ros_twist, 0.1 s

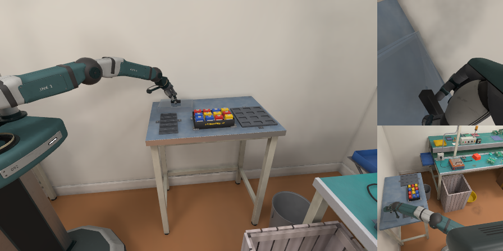R 407 746 42, 46 6 -89, -12 99 0, 17, tips 15 24 125, 15 69 126, 7 43 74. Base. Camera 705 -335 497, -17 85 -49, 98 18 -3

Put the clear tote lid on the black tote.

twist: {linear: {x: 0.000, y: 0.000, z: 0.000}, angular: {x: 0.00, y: 0.00, z: 0.00}}
gripper: {position: 0.008}
thumb: {thumb_x: 0.000, thumb_y: 0.000, thumb_z: 0.000}
index: {index_x: 0.000, index_y: 0.000, index_z: 0.000}
middle: {middle_x: 0.000, middle_y: 0.000, middle_z: 0.000}
cmd_vel: {linear: {x: 0.000, y: 0.000}, angular: {z: 0.00}}
